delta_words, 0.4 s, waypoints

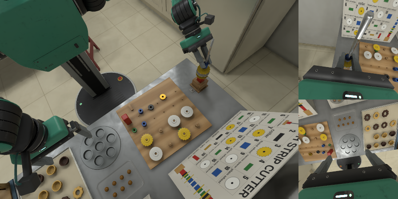R -275 410 66, 0 100 0, -82 0 -58, 110. L 160 524 399, 40 67 -63, -84 -1 -54, 21. Camera 1457, -11 90 43, 99 13 0

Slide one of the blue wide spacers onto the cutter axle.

R right 0 tipaway 0 L right 1 down 12 open 15
